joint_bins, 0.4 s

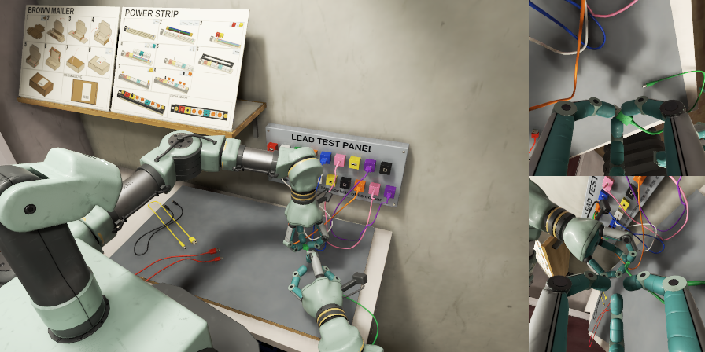R joints 61 56 -98 134 -27 -45 -69, 471 -74 147, 71 69 -9, -6 -7 -100, 20, tips 0 -18 133, 16 9 133, -15 9 133. L joints 97 6 -104 71 -102 94 -43, 546 -18 109, -7 -6 -100, 24 -97 4, 12, tips 0 15 132, 10 -6 131, -13 -7 133. Torso joints 327. Base. Camera -53 -350 799, 66 50 -56, 57 -82 -6

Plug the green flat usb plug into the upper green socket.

175 112 105 124 214 117 98 36 128 128 128 128 128 128 128 128 128 128 128 128 128 128 128 128 0 128 127 127 128 128 128 128 127 127 128 128 128 128
